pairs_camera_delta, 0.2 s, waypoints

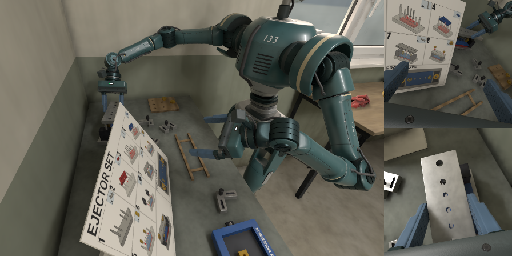R -340 -80 842, 1 100 1, -99 1 -13, 56. L 28 20 544, -84 3 55, 36 -73 58, 110. Base. Camera 1424, 7 -81 -58

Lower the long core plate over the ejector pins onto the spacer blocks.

R: position x=-14 y=+2 z=-3 rotation rx=-0.2 ry=-0.3 rz=+0.0 grip=-10 | L: position x=+1 y=+0 z=+0 rotation rx=+0.0 ry=+0.0 rz=+0.1 | base forward=+0 left=+0 turn_left=+0.0
